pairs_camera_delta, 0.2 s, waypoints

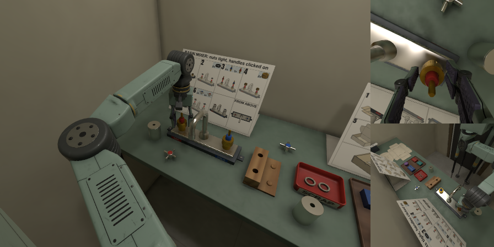R -14 -7 718, 0 77 64, -100 -6 8, 51. Base. Head 31 40. Camera 523, 0 -77 -64

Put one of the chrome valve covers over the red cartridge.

position x=+0 y=-2 z=-2 | base forward=+0 left=+0 turn_left=+0.0
